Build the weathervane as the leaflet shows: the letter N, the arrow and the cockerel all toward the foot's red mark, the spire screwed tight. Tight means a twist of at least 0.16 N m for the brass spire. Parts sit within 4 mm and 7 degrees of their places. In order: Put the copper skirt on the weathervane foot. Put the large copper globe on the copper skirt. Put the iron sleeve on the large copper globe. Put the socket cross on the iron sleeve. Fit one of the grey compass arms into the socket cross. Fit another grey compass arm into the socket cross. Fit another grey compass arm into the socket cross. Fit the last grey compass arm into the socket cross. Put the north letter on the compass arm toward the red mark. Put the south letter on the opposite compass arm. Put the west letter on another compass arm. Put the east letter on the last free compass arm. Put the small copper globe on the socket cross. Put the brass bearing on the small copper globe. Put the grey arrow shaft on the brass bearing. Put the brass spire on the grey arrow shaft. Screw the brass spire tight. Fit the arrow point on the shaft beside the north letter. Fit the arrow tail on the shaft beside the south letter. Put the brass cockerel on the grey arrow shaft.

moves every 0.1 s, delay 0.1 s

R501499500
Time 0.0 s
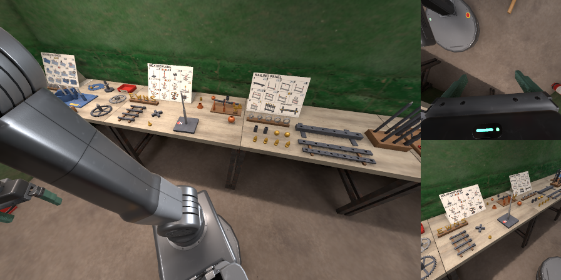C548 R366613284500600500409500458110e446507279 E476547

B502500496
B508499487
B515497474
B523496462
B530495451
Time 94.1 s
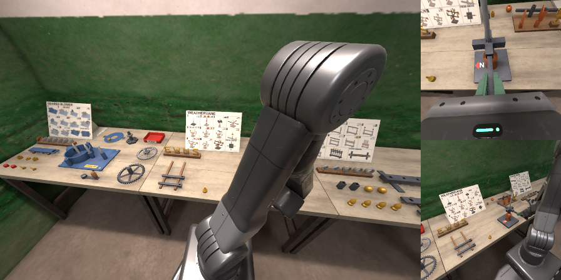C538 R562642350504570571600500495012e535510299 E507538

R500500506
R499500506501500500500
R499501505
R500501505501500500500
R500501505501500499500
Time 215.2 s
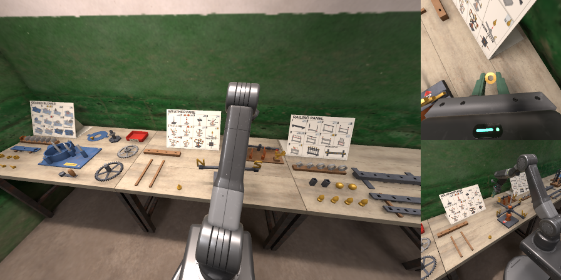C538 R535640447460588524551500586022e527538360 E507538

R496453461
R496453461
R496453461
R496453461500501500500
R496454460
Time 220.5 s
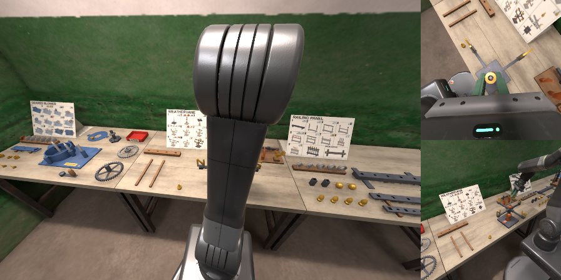C538 R525608379460588526555500584022e512506295 E507538

R500502499
hold
hold
hold
R499502500
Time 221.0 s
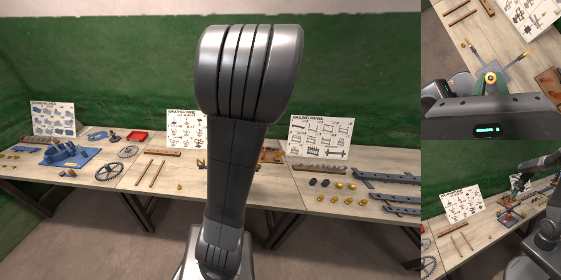C538 R525609379460588526555500584022e512506295 E507538

R499506500
R500512499
R500517499
R500521500
R500524500
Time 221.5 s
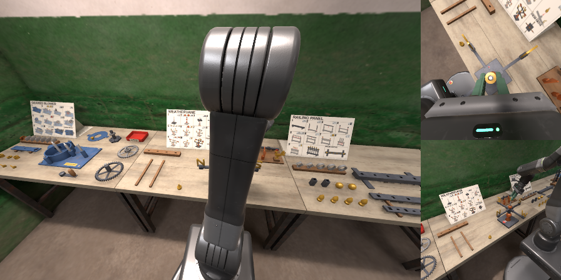C538 R525615379460588526555500584022e513506298 E507538

R500524500
R499522500
R499518499
R500514499
R500508500
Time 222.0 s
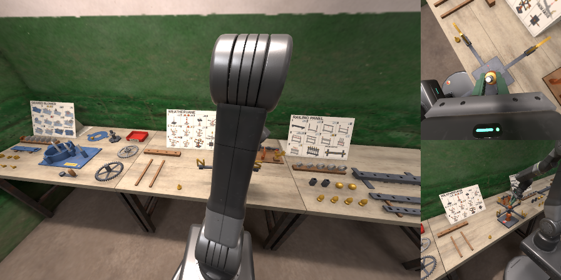C538 R525627379460588526555500584022e516508307 E507538

R500503500
hold
R499500500
hold
hold
R500500500500500500519
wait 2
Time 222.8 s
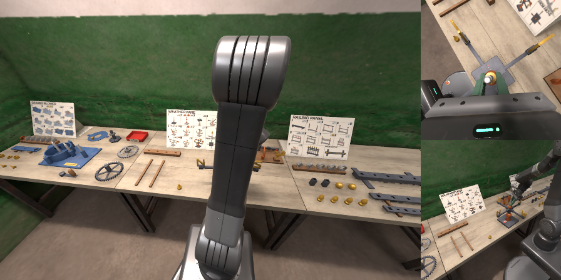C538 R525629379460588526555500584022e516508309 E507538

hold
hold
hold
R501496498
R503492497
R507485496
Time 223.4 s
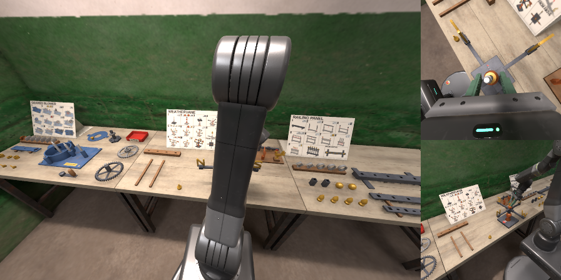C538 R525629379460588526555500584041e516508309 E507538

R513480497500500499508
R524483505499498498500
R534490516498495497500
R543497527497494495500
R546501532497493494500
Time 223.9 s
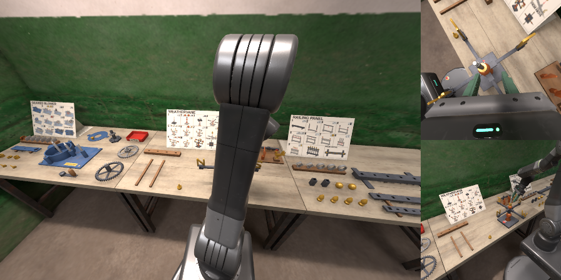C538 R536621382462590523552500586049e518508308 E507538

R545505534497493494500
R543508536497493494500
R538513538497493493500
R535518539498493493500
R531523540498493493500
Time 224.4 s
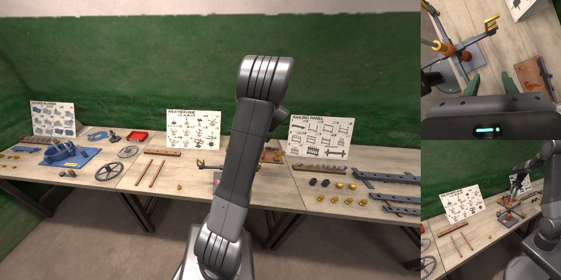C538 R559624401470594513540500592049e530518331 E507538

R529526542498493493500
R527527543499493493500
R527528543499494493500
R526528543499494493500
R526527543499493493500
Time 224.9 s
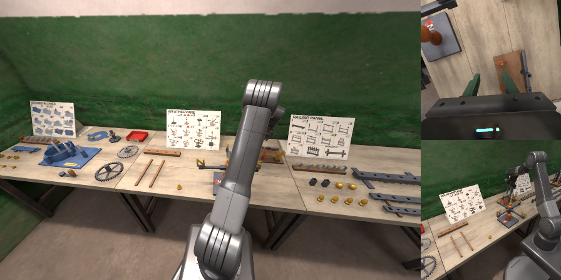C538 R576638424480598505527500596049e540537354 E507538

R525526541500493494500
R523524538500494494500
R520520532500495494500
R516517527500496495500
R511512520500497497500
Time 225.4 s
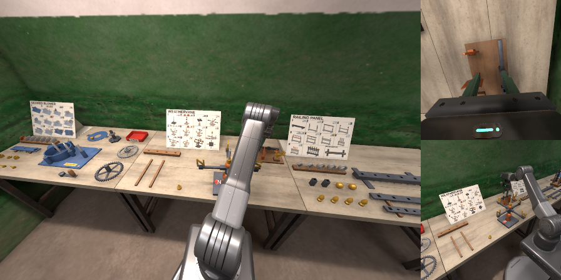C538 R590652445491600501516500599049e546562372 E507538

R507508513501497498500
R503503507
R501501503
R500500501500500499500
hold
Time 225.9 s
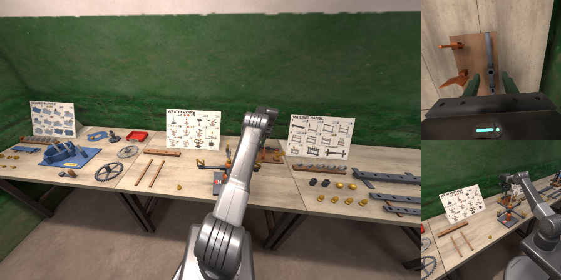C538 R594657452494600501512500599049e548573377 E507538

hold
hold
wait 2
R498498499
hold
R499498499
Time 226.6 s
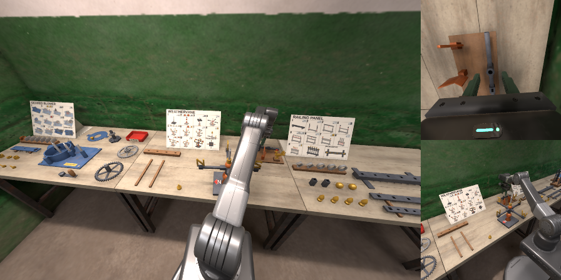C538 R594657452495600501512500599049e548573377 E507538

hold
hold
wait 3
R499501499
R499504499
R499509499
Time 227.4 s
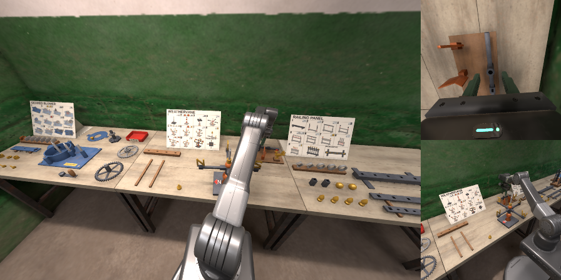C538 R594657452495600501512500599049e548573377 E507538

R498513499
R498516499
R498518499
R498518499
R498517498
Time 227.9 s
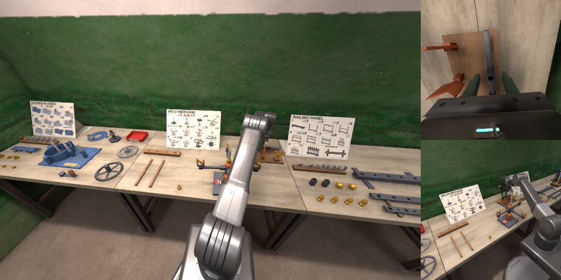C538 R593666452495600501512500599049e548576378 E507538

R499511499
R499505499
hold
hold
R500499499500500500460
R500499499500500500460
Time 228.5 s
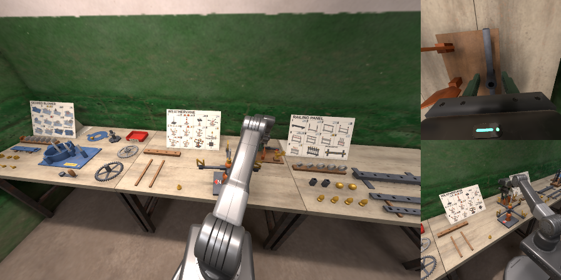C538 R593670452495600501512500599049e548579379 E507538

R499499499500500500460
hold
R499499500
R499499500500500500470
hold
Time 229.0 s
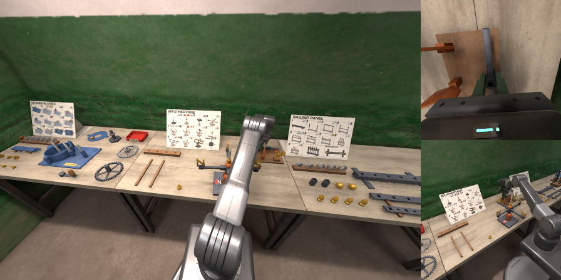C538 R593670452494600501512500599021e548579379 E507538

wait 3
R499497499
R499493499
R499486499
R499478499
R499475499
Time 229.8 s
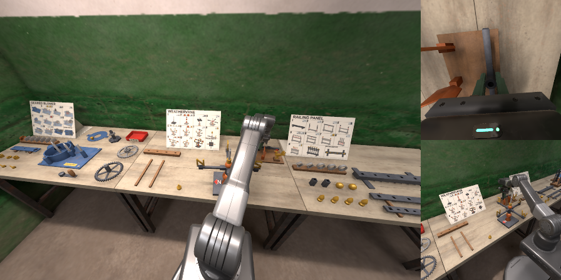C538 R593668452494600500512500599021e548578378 E507538

R499473499
R497471497
R493470494
R483468487
R474464480500499499500
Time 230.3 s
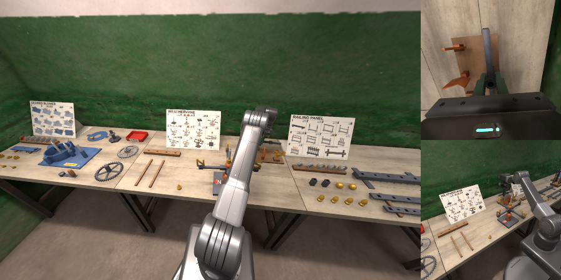C538 R592655451494600501512500599021e546569375 E507538

R467460475
R463460472500499499500
R461460471499499499500
R461460471499499499500
R462460471499499499500
